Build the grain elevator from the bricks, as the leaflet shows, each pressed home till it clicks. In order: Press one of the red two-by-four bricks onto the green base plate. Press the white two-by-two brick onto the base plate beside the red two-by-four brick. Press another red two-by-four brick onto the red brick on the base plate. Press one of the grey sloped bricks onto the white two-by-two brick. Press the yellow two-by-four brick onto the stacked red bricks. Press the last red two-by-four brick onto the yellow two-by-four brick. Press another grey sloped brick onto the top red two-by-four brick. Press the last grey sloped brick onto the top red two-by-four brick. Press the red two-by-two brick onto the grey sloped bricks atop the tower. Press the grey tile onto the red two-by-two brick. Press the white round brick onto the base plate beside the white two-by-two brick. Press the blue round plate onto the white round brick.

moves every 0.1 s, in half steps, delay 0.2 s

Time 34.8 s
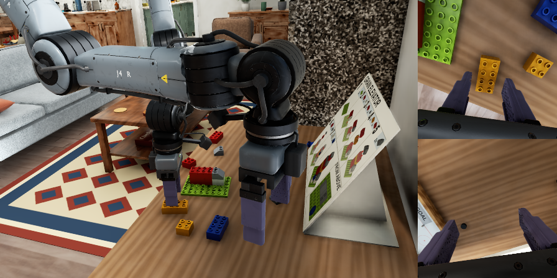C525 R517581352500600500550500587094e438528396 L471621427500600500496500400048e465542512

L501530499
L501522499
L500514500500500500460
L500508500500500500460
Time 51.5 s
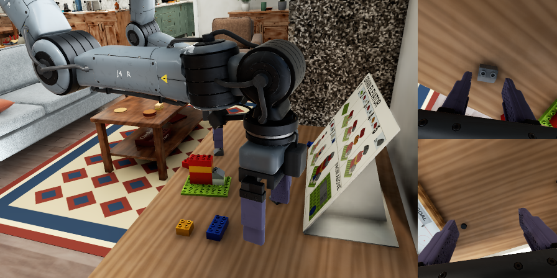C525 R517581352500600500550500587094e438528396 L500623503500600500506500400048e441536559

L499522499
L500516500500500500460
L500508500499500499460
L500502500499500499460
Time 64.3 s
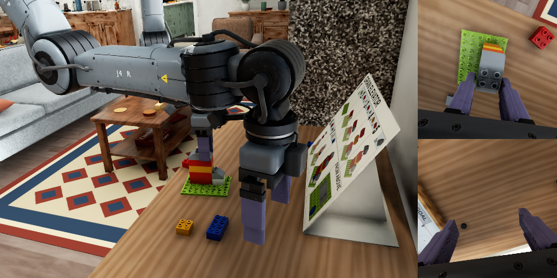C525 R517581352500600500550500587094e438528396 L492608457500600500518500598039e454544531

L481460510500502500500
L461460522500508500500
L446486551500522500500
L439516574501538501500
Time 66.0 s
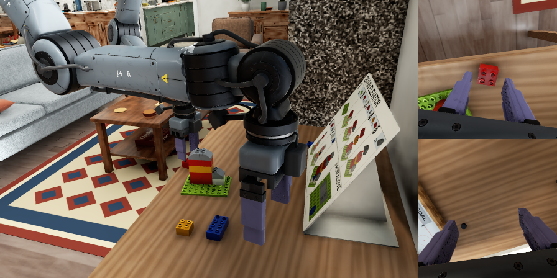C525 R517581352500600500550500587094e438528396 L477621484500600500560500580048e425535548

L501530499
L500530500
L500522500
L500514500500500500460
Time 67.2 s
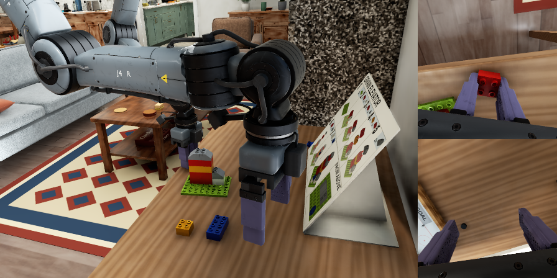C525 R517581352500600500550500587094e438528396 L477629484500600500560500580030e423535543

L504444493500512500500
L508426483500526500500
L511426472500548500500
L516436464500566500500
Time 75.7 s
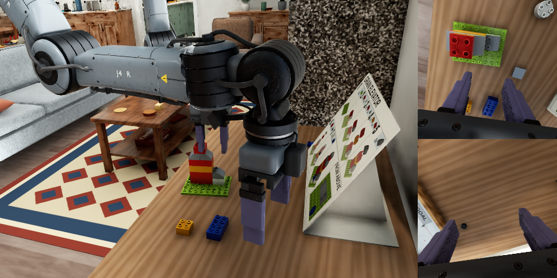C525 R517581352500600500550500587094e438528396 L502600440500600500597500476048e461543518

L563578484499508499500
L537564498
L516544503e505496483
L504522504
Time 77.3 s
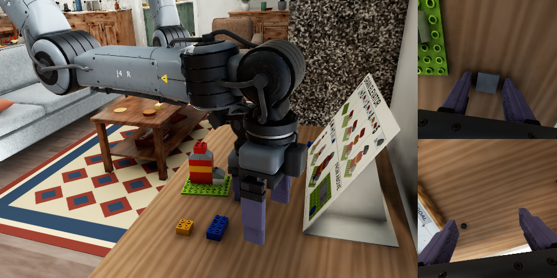C525 R517581352500600500550500587094e438528396 L519630434500600500595500469048e470539502

L500500500500500500469
hold
L500498500
L500482500
L497460503
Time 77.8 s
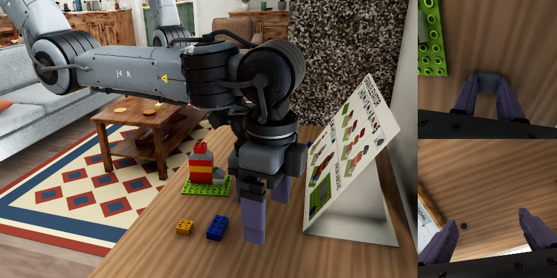C525 R517581352500600500550500587094e438528396 L519630433500600500595500469031e470539502

L491428510500498500500
L476402521501496501500
L454396536501492501500
L435406552500488500500
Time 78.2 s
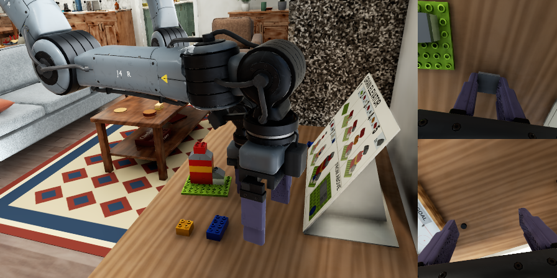C525 R517581352500600500550500587094e438528396 L517618435500600499595499470031e466542509

L417422565501486501500
L409436571501486501500
L416456567501488501500
L428476559501492501500
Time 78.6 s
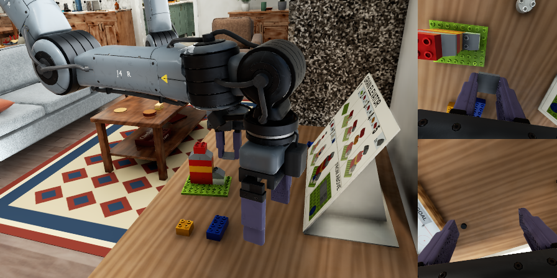C525 R517581352500600500550500587094e438528396 L502598447501600500598499478031e458544529

L452496538
L474510520
L489516506
L497516500
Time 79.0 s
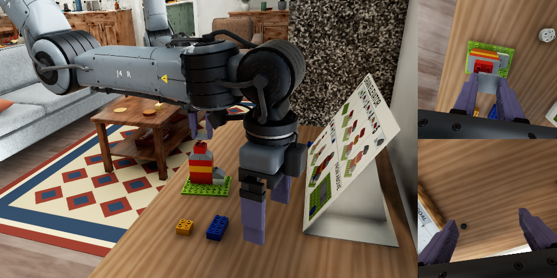C525 R517581352500600500550500587094e438528396 L489594458500600500599500483031e455543541

L500510500
L500504500
hold
hold
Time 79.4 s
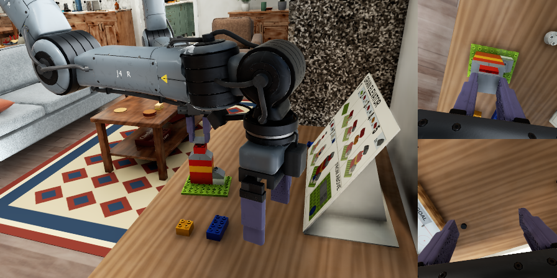C525 R517581352500600500550500587094e438528396 L488597458500600500599500483031e454543541

L500504500
L500506500
L500506500
L500506500
L500506500
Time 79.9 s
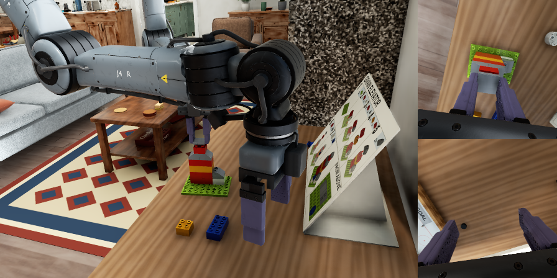C525 R517581352500600500550500587094e438528396 L488598458500600500599500483031e453543541

L500508500
L499512501
L499516501
L497520503
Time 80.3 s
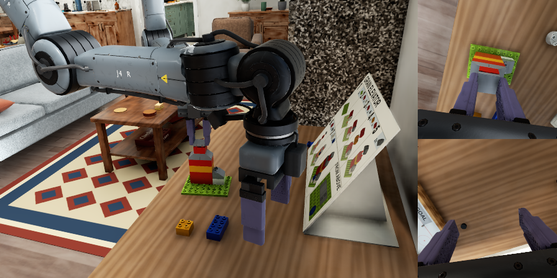C525 R517581352500600500550500587094e438528396 L488599458500600500599500483031e453543541

L499520504
L499522504
hold
hold
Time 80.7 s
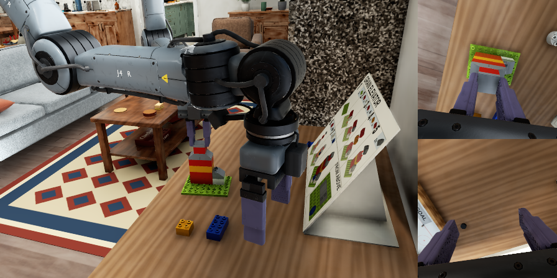C525 R517581352500600500550500587094e438528396 L488599458500600500599500483031e453543541

L499512501
L499502501500500500510
L500500500500500500508
hold
hold
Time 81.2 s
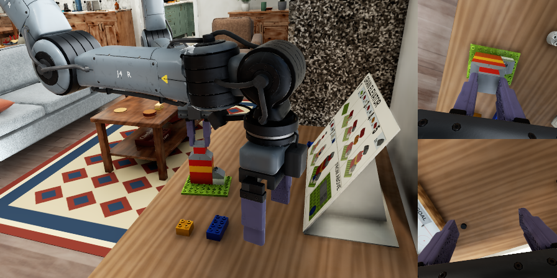C525 R517581352500600500550500587094e438528396 L488599458500600500599500483031e453543541

L500496500500500500509
L500484503
L503474506
L514470518
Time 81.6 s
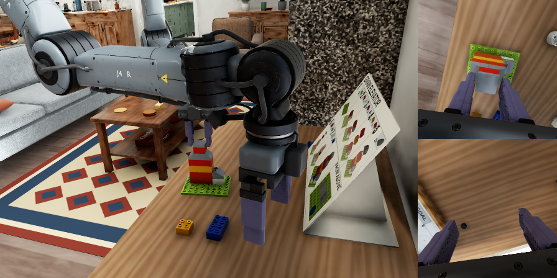C525 R517581352500600500550500587094e438528396 L488599458500600500599500483039e453543541

L527476530500498500500
L552502541500492500500
L575530546500484500500
L586550542500464500500
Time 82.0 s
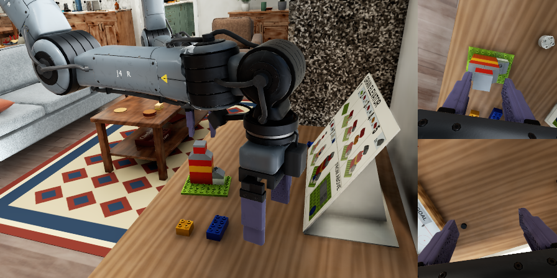C525 R517581352500600500550500587094e438528396 L492593463500600500599500484048e451542543

L591560536500446500500
L592566526501438499500
L592568518501438499500
L580564507501450499500
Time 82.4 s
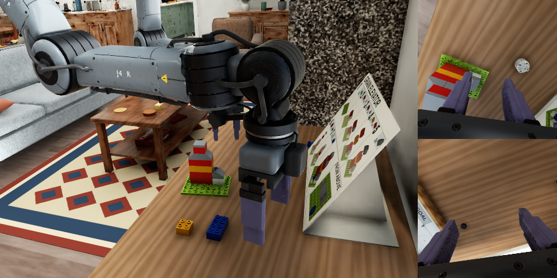C525 R517581352500600500550500587094e438528396 L511605472499600500599501515048e449543534

L562556497500466497500
L539542492500484497500
L518528492500494500500e514498470
L506514497e505498483
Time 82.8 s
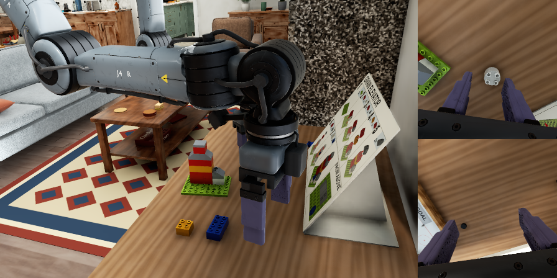C525 R517581352500600500550500587094e438528396 L527618473500600500589500546048e455544522

L501504499e500500494
hold
hold
L500512500
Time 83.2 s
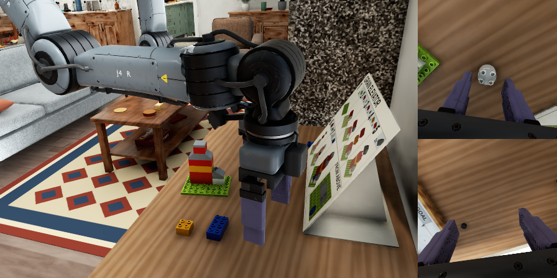C525 R517581352500600500550500587094e438528396 L528621472500600500588500547048e456544520

L500524500500502500500
L499528499
L499528499
L500522500
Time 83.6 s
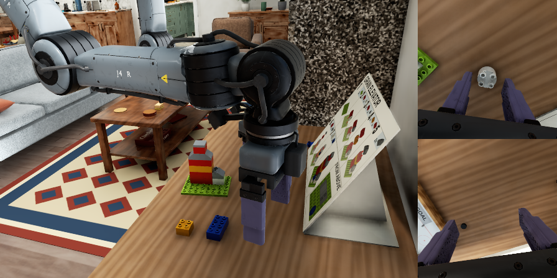C525 R517581352500600500550500587094e438528396 L528624472500600500589500546048e456544518

L500512500500500500460
L500506500500500500460
L500502500500500500460
hold
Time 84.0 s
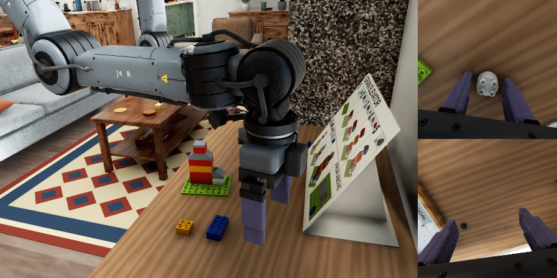C525 R517581352500600500550500587094e438528396 L528628472500600500589500546048e456543517

L500500500500500500468
hold
L500498500
L501484499
L500468494
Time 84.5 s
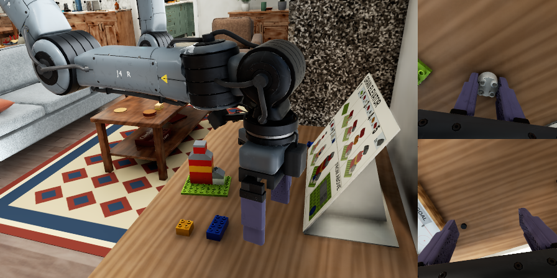C525 R517581352500600500550500587094e438528396 L528628472500600500589500546030e456543517

L493452472500506500500
L482444449500516500500
L458454427500536500500
L433474416500554500500
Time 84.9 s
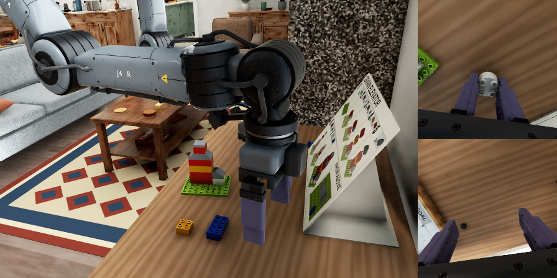C525 R517581352500600500550500587094e438528396 L527620468500600500590500543030e457544519

L415492415500562500500
L408504426499560501500
L414518446499548501500
L426530466499532501500
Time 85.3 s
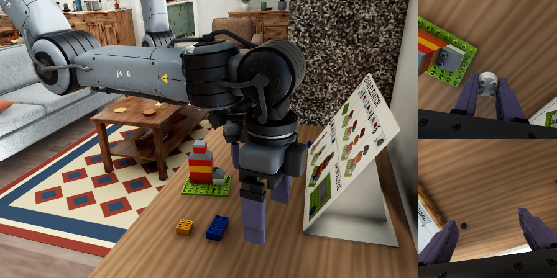C525 R517581352500600500550500587094e438528396 L511615450500600501600500504030e458544520

L451532486500518500500
L479526497
L496520502
L499516501
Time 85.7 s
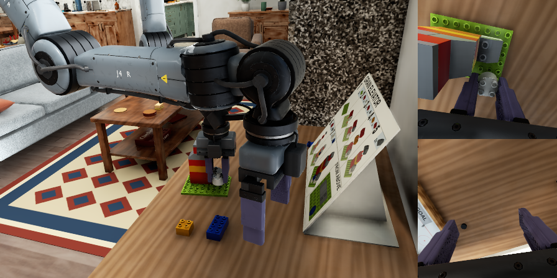C525 R517581352500600500550500587094e438528396 L498621444500600501598500483030e456544520

L500510500
hold
hold
hold
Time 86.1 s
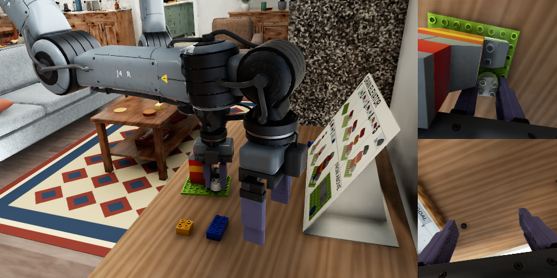C525 R517581352500600500550500587094e438528396 L498624444500600500599500483030e455544519

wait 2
L500504500500498500500
L499508501
hold
L500504500
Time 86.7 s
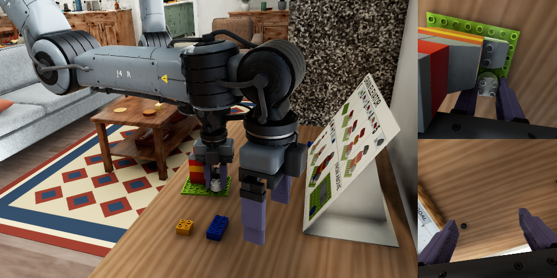C525 R517581352500600500550500587094e438528396 L498625444500600500599500484030e455544519

L500506500
L500510500
L499512501
L499516504
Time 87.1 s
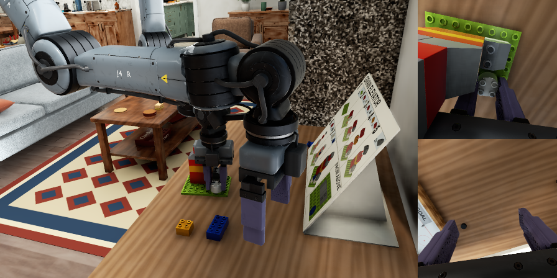C525 R517581352500600500550500587094e438528396 L498626444500600500599500484030e455544519

L497520506
L496520507
L496522507
hold
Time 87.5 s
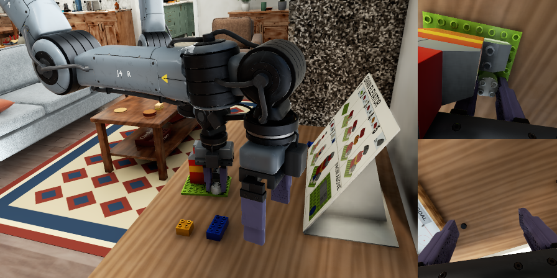C525 R517581352500600500550500587094e438528396 L498627444500600500599500484030e455543518

hold
L497512503
L499502501500498500510
L500500500
L500500500500500500500
hold
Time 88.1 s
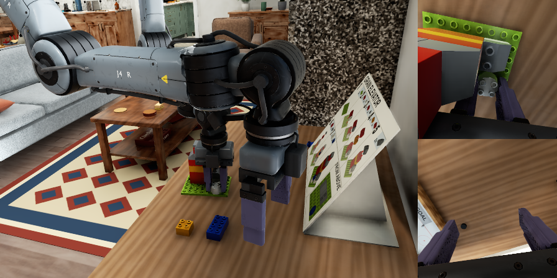C525 R517581352500600500550500587094e438528396 L498627444500600500599500484030e455544518

hold
hold
L500496500500500500508
L503484497
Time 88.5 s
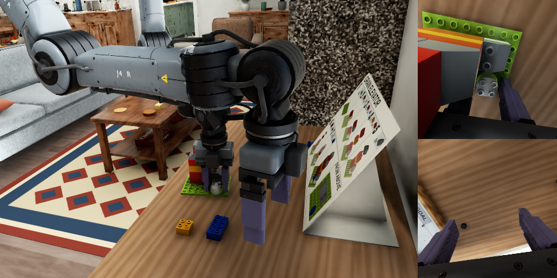C525 R517581352500600500550500587094e438528396 L498627444500600500599500484040e455544518

L511470497
L537450501
L563434508
L586434521500502500500
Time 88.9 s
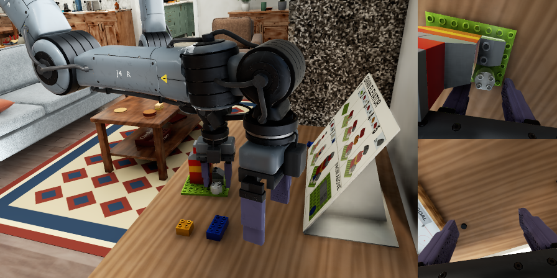C525 R517581352500600500550500587094e438528396 L501620444500600500599500484048e456544519

L597440536
L597448547500504500500
L596454554500504500500
L597458560500504500500
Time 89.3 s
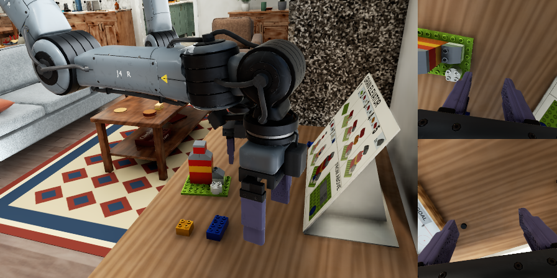C525 R517581352500600500550500587094e438528396 L521606451500600500598500482048e462543519

L597462566501504499500
L596466570501504499500
L594470572500504500500
L592478574500504500500
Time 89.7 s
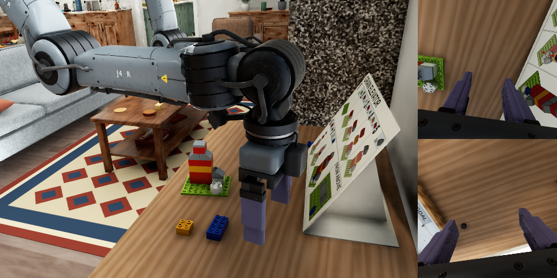C525 R517581352500600500550500587094e438528396 L542598465500600500598500479048e469543518

L591484579501504499500
L588492585501504499500
L584502589500506500500
L577518591
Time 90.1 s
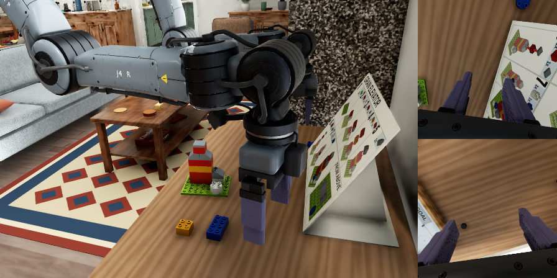C525 R517581352500600500550500587094e438528396 L562594483500600500597500476048e478541517

L570534590501504499500
L554558584501504499500
L538578572501504499500e536486516
L517586550
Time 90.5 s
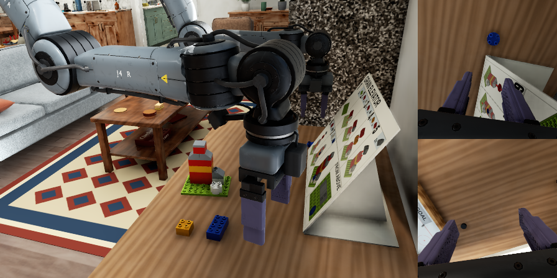C525 R517581352500600500550500587094e438528396 L578602502500600500596500473048e489537521

L503582530
L498562514
L500536506
L500518500
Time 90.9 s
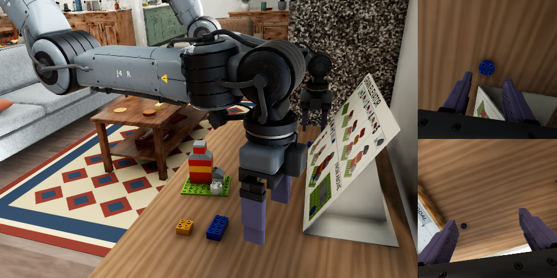C525 R517581352500600500550500587094e438528396 L580618510500600500596500472048e495535523

hold
hold
hold
L500514500
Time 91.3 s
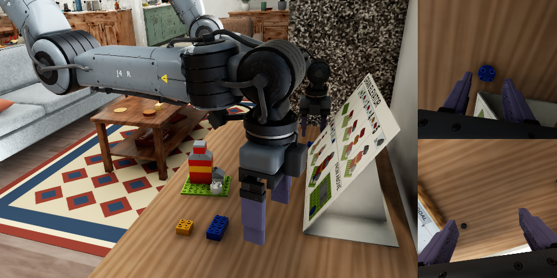C525 R517581352500600500550500587094e438528396 L580621510500600500596500472048e495534523

L499528499
L499534499
L500532500
L499526501
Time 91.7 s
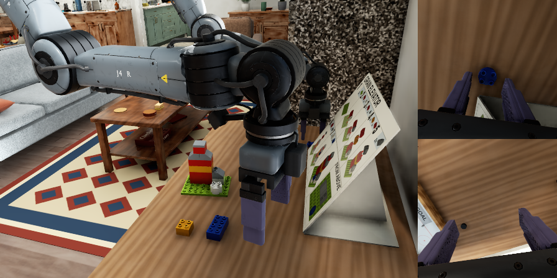C525 R517581352500600500550500587094e438528396 L579626510500600500596500472048e498533522

L500516500500500500460
L500508500500500500460
L501502501500500500460
hold
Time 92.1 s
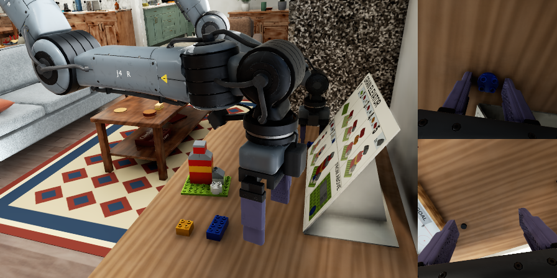C525 R517581352500600500550500587094e438528396 L579630510500600500596500472048e500531522

L500500500500500500464
hold
L500496500
L500482500
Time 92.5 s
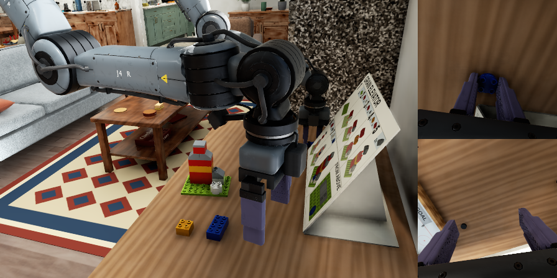C525 R517581352500600500550500587094e438528396 L579630510500600500596500472030e501531522

L498462496
L494432486
L484404472
L463402451499498501500
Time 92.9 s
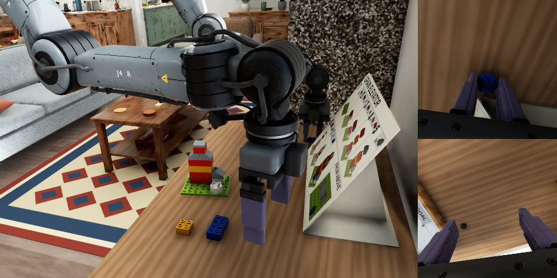C525 R517581352500600500550500587094e438528396 L579621509501600500596500472030e495535523

L443416432499496501500
L424436420501496501500
L413454414501496501500
L406470413499496501500
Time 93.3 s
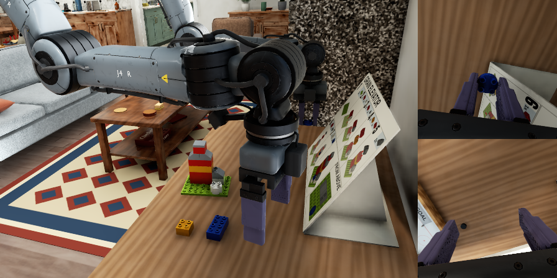C525 R517581352500600500550500587094e438528396 L568602496501600500597499474030e480540521

L403482413499496501500
L401492413499496501500
L399500415499494501500
L397508418
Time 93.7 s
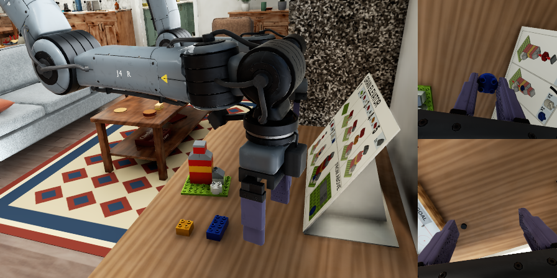C525 R517581352500600500550500587094e438528396 L547597477501600500597499477030e467543521

L397514420500496500500
L397520423500496500500
L397526426499496501500
L397538432499496501500
